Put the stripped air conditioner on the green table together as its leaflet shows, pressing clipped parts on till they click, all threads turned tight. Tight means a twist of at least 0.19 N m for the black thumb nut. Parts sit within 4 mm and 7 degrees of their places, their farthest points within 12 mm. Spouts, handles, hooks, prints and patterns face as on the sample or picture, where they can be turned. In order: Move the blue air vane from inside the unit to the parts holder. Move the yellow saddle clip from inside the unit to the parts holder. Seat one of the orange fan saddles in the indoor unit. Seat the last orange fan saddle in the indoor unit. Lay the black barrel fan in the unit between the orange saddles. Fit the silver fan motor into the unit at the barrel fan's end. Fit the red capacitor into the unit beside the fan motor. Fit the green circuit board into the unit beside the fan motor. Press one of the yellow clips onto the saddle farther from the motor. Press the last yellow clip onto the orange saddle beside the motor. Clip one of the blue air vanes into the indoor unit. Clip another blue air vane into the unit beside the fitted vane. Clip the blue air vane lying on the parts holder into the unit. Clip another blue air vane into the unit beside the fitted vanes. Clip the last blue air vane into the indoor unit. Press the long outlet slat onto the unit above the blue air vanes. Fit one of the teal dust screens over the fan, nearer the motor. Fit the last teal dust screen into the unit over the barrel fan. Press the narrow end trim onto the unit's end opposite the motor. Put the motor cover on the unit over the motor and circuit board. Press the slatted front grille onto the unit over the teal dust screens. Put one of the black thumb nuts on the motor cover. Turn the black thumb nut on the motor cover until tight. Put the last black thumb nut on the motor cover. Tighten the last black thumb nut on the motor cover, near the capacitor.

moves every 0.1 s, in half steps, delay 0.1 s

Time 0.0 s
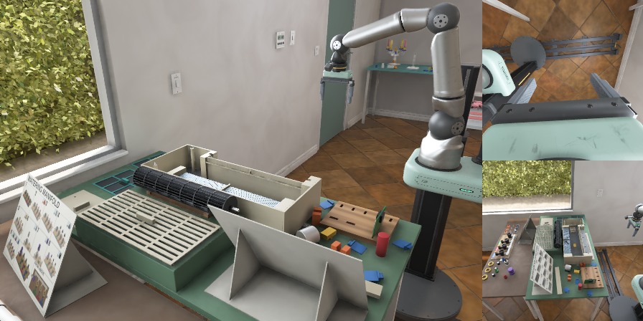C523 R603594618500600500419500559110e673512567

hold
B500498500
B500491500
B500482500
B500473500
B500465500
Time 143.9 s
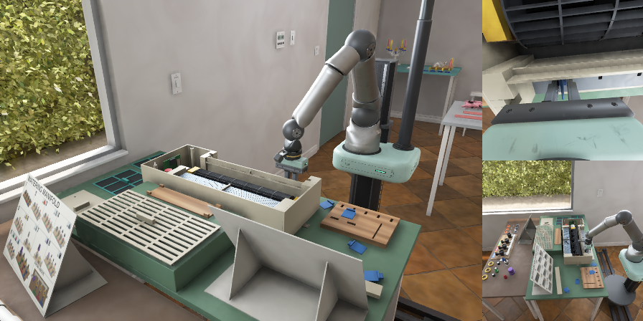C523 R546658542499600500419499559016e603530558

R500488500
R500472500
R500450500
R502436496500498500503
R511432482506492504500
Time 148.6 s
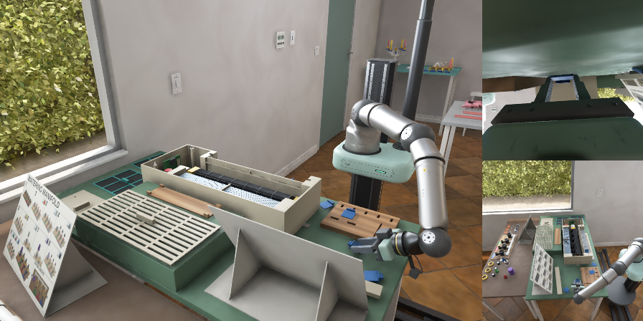C523 R587671472435547559433500426040e643599514

R510460508492500490500e518432511
R519454519483500477500e523388521
R535466531473500463500
R545484540466498453500
R550492542462498451500
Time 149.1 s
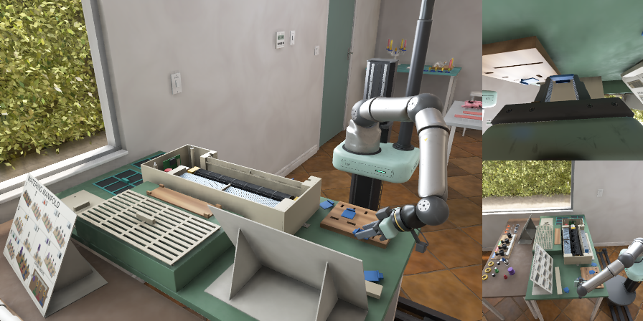C523 R594662479450573547434503425040e646568522

R550492542460500450500
R549492540460500448500
R549492538462498449500
R549490536462498449500
R549490536460498448500
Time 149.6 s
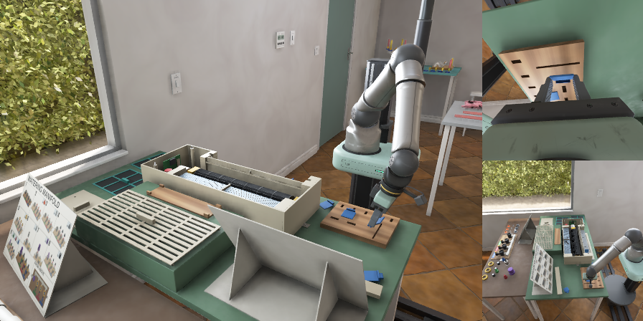C523 R609660489492599512437505422040e631537543

R549492538460498450500e409446575
R551494538460498450500e409464567
R549500536462498453500e406482555
R543506534464498457500e394502542
R535508527469498465500e385518538
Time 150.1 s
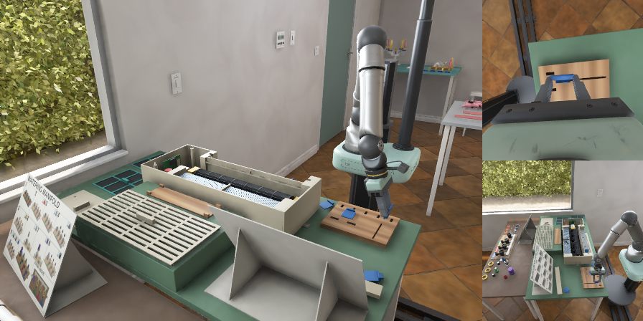C523 R622659500535590476440502420040e606528560

R525506523477498473500e385530536
R517502515485498481500e415528527
R510500506492500488500
R504502502496500494500
hold
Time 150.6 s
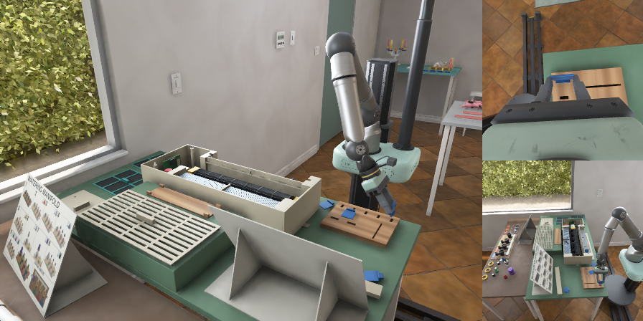C523 R626660503548580465441500419040e587533566

R500500498
hold
R500500500
hold
hold
R500510502
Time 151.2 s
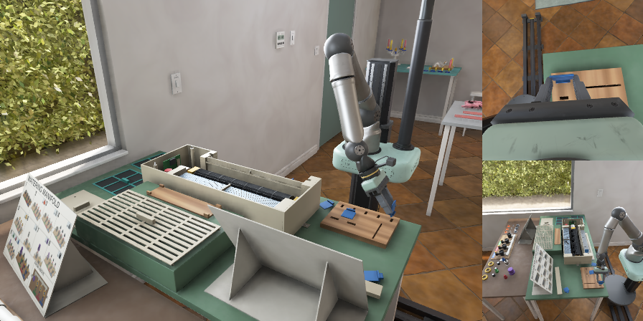C523 R626659503548580465441500419040e587533566

R502522502502500498500
R502524502
R500522500
R500518500
R498516500
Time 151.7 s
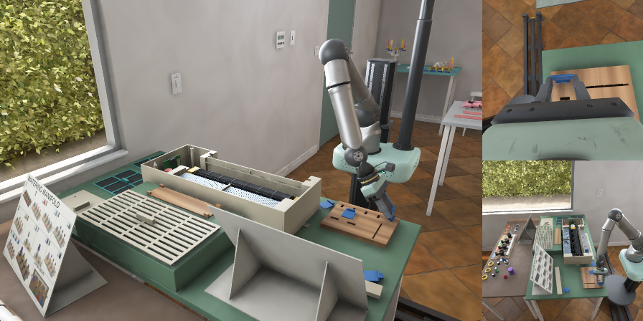C523 R627665503549580465441501419040e581539564

hold
hold
hold
R500502502500500502513
hold
R500500500
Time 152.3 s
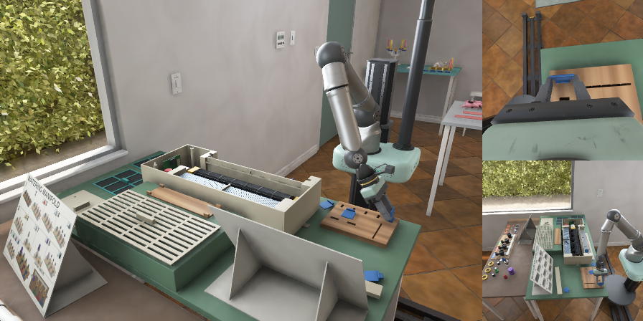C523 R626666504549580465441501419053e580540564

hold
hold
hold
R500488500
R500474500
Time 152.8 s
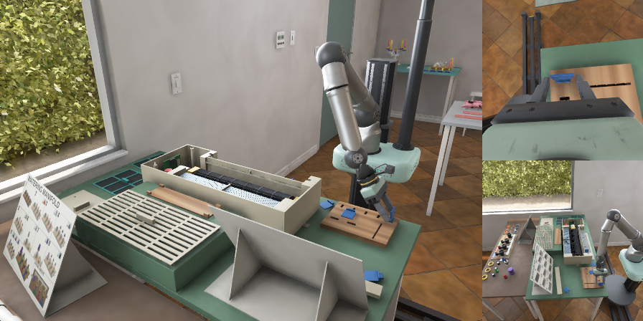C523 R626665503549580465441501419053e581539564

R500456500
R500444500504504498500
R502448500516518499500
R500460500530532501500
R500474500536540501500
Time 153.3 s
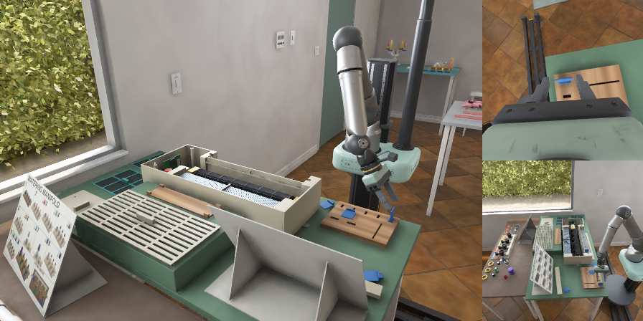C523 R626653504544584469431510428053e601525568

R500486500540544499500
R500492500540548499500
R502494500540548501495
R502494500538548505500
R502498500538550507494
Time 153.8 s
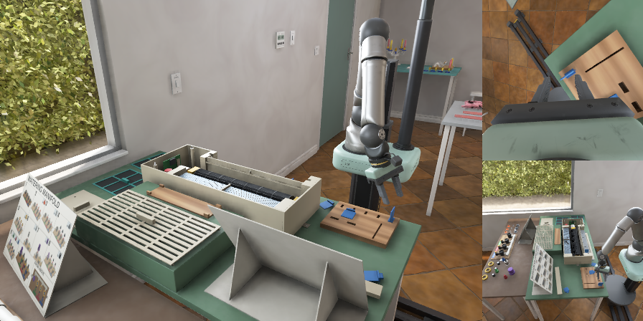C523 R627650504533593485408528473048e619522564

R502498500536552509500
R502500498534552511485
R502500500532552513500
R502502500529552515500
R502504498525552517500
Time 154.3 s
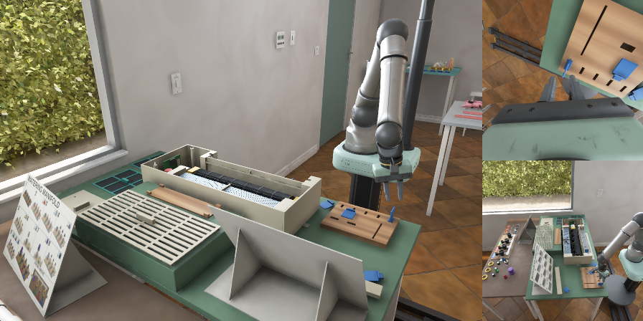C523 R627649504519598503406517528027e632524559

R502506498523548517500
R502504500520538513500
R502504500514528509500
R500502500508516506500
hold
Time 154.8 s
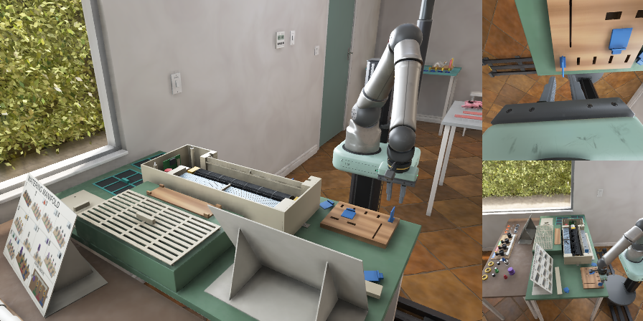C523 R628650503510598514419500558027e640527554

R500500500500502500500
hold
hold
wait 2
R500510500e508506494
R500522500
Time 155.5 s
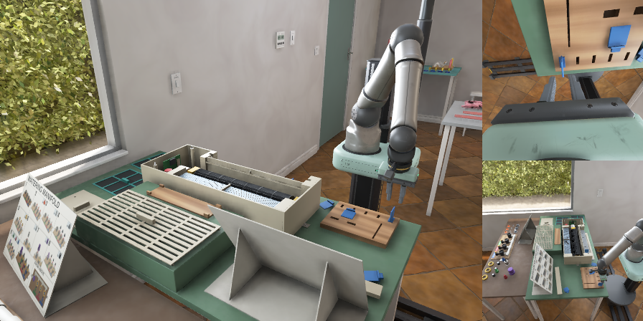C523 R628651503511598514419500559027e640527554

R500540500500498500500
R500554502498498498500
R500556500
R500550500500500500500
R500536500
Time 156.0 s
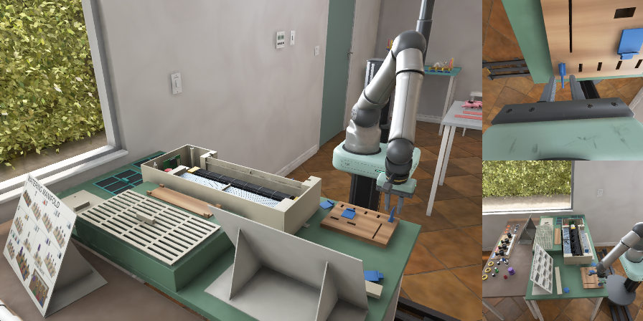C523 R628663504511598514419501558027e639534546

R500522500
R500510500
hold
R500500500
R500500500500500500473
hold
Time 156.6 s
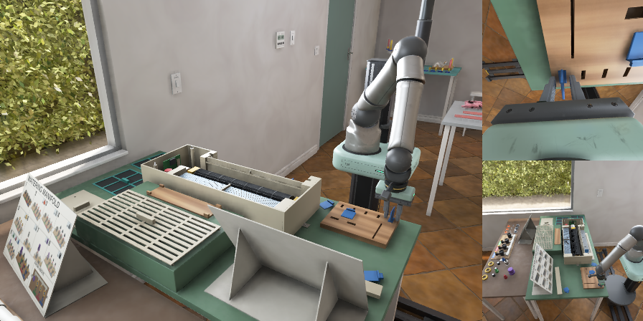C523 R628668504511598514419501558027e639536544

hold
hold
hold
hold
R500488500
R500474500
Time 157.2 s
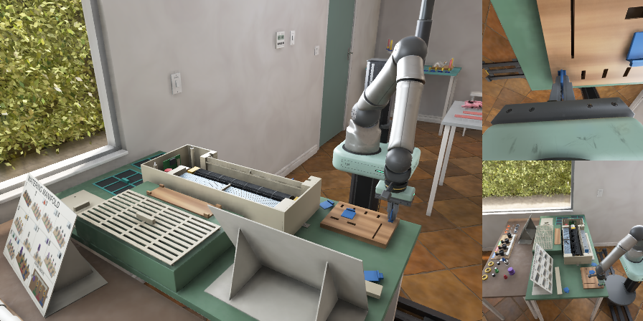C523 R628667503511598514419501558003e639535544

R496452502
R490436506
R469430517
R449430526
R437430532
